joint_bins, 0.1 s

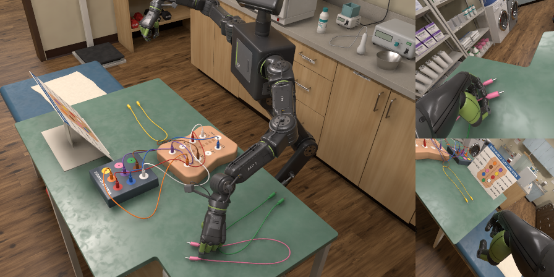R joints 82 91 -61 101 110 -77 -23, 404 -428 1109, -1 1 -100, 81 58 0, 11, tips 17 28 107, 17 66 108, 6 43 74, -10 40 66, -21 39 60. L joints 77 68 -92 50 67 -45 70, 538 689 905, 23 -9 -97, -36 -93 0, 0, tips 18 -37 106, 21 -51 107, 7 -44 69, -10 -40 61, -20 -39 55. Torso joints 433. Base. Camera 806 1437 1989, -28 -73 -62, -94 35 1

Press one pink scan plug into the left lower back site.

128 128 128 128 128 128 128 30 128 128 128 128 128 128 128 128 128 128 128 128 128 128 128 131 129 130 130 127 124 126 1 128 128 128 128 128 128 128 128 127 128 128 128 128 128 127 128 128 128 128
